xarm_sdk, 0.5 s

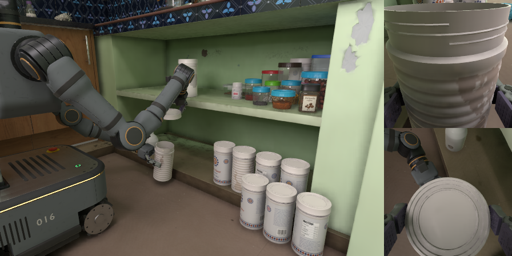R 556 -159 377, 21 59 -78, 95 -30 3, 97. L 567 -102 125, 26 -92 -29, -97 -26 -4, 91. Camera -163 -921 599, 72 63 -27, 66 -75 0
right.set_servo_cartesian([556.2, -159.1, 377.0, 177.9, -38.9, 73.6])
right.set_gripper_position(775)
left.set_servo_cartesian([566.9, -102.5, 124.6, -172.5, -73.2, -82.3])
left.set_gripper_position(729)

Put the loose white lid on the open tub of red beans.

right.set_servo_cartesian([563.3, -111.5, 262.2, 179.0, -41.0, 93.8])
right.set_gripper_position(700)
left.set_servo_cartesian([567.0, -102.3, 124.9, -172.3, -73.4, -82.5])
left.set_gripper_position(653)
